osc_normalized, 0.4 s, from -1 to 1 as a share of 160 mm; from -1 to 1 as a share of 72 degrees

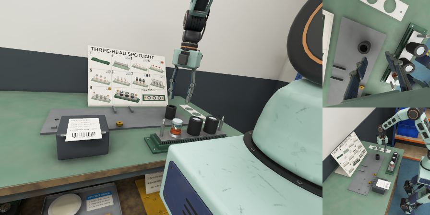R 499 -111 130, -1 -1 -100, -81 -59 1, 60. Base. Camera -36 254 291, 83 -45 -33, -42 -90 15

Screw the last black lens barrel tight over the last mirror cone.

[0.216, -0.013, -0.009, 0.002, 0.001, 0.414, 0.13, 0.000, 0.000, 0.000]
